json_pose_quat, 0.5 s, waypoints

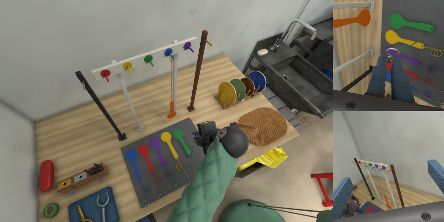R 291 -501 762, 100 5 -7, 5 -100 -3, 110. L 664 -166 277, 48 -25 -84, -57 64 -51, 10. Camera 640 105 902, 25 -44 -86, -89 -45 -3
{"right": {"position": [0.291, -0.501, 0.762], "rotation": [0.028, -0.732, -0.009, -0.681], "gripper": 0.110}, "left": {"position": [0.664, -0.166, 0.277], "rotation": [0.183, -0.365, 0.888, -0.214], "gripper": 0.010}}

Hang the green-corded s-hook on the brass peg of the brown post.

{"left": {"position": [0.723, -0.210, 0.384], "rotation": [0.116, -0.601, 0.743, -0.271], "gripper": 0.000}}
